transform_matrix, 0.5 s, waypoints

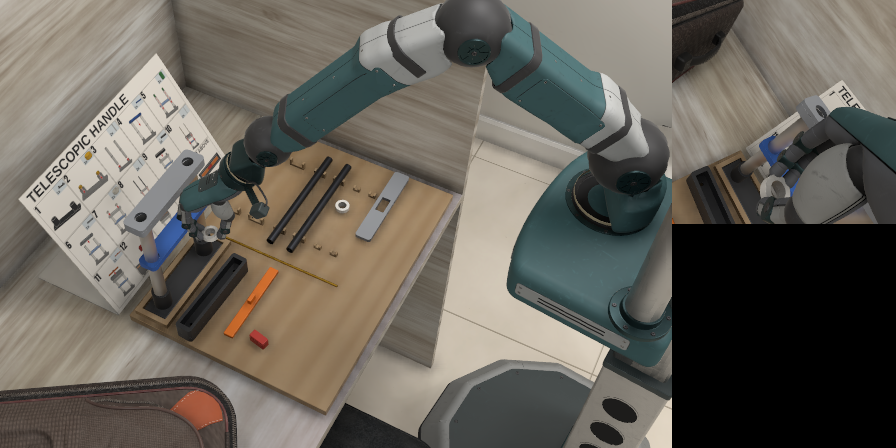R 599 346 265, -3 1 -100, 87 49 -2, 20, tips 15 29 124, 21 64 125, 4 64 125. Base. Camera -82 989 1456, 34 -51 -79, -83 -56 1
matrix: -0.490 0.871 -0.033 0.599 0.871 0.490 0.007 0.346 0.022 -0.025 -0.999 0.265; gripper: 0.020; thumb: 0.015 0.029 0.124; index: 0.021 0.064 0.125; middle: 0.004 0.064 0.125
base: 0.000 0.000 0.000

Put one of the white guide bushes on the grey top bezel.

matrix: -0.480 0.874 -0.071 0.674 0.877 0.480 -0.020 0.375 0.017 -0.072 -0.997 0.325; gripper: 0.006; thumb: 0.016 0.041 0.121; index: 0.020 0.056 0.123; middle: 0.004 0.060 0.124
